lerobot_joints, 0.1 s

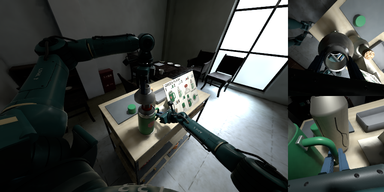R joints 62 -11 -85 38 -65 24 -59, 564 236 947, 26 83 -49, 95 -30 -1, 13. L joints 120 52 -108 97 108 -94 151, 466 279 1193, 0 1 -100, 95 32 1, 57. Torso joints 501. Base. Head 33 35. Camera 103 48 1446, 69 45 -58, 55 -84 0
{"right_j1.pos": 62.0, "right_j2.pos": -11.1, "right_j3.pos": -85.3, "right_j4.pos": 37.8, "right_j5.pos": -64.5, "right_j6.pos": 24.3, "right_j7.pos": -58.6, "right_grip.pos": 12, "left_j1.pos": 119.9, "left_j2.pos": 52.5, "left_j3.pos": -107.9, "left_j4.pos": 96.6, "left_j5.pos": 107.8, "left_j6.pos": -94.4, "left_j7.pos": 150.8, "left_grip.pos": 52, "t1.pos": 501.3, "forward.pos": 0.0, "left.pos": 0.0, "turn_left.pos": 0.0, "pan.pos": 33.1, "tilt.pos": 35.1}

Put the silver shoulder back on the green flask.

{"right_j1.pos": 62.0, "right_j2.pos": -11.1, "right_j3.pos": -85.3, "right_j4.pos": 37.9, "right_j5.pos": -64.5, "right_j6.pos": 24.4, "right_j7.pos": -58.6, "right_grip.pos": 0, "left_j1.pos": 117.6, "left_j2.pos": 51.5, "left_j3.pos": -107.9, "left_j4.pos": 97.7, "left_j5.pos": 106.8, "left_j6.pos": -91.7, "left_j7.pos": 150.5, "left_grip.pos": 43, "t1.pos": 501.5, "forward.pos": -0.1, "left.pos": 0.2, "turn_left.pos": 0.0, "pan.pos": 33.1, "tilt.pos": 35.1}
